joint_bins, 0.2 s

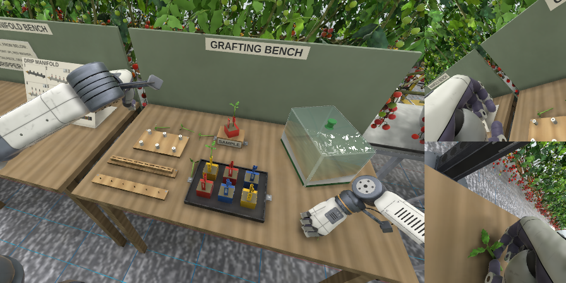R joints 43 47 -63 80 106 -78 -137, 470 -215 0, 23 35 -91, -83 55 0, 0, tips 18 36 106, 19 53 108, 6 43 70, -10 40 63, -21 39 57. L joints 51 68 -39 127 28 -92 68, 548 373 343, 35 18 -92, -81 -43 -39, 6, tips 17 -32 106, 18 -62 107, 6 -44 74, -10 -40 66, -22 -39 59. Torso joints 771. Base. Head 15 45. Camera 129 21 665, 68 18 -71, 26 -97 0

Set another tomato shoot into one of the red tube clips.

129 129 129 130 128 127 130 0 128 128 128 128 128 128 128 128 128 128 129 128 128 128 127 128 128 128 128 128 128 128 16 128 128 128 128 128 128 128 128 128 128 128 128 128 128 128 128 128 128 128 128 128
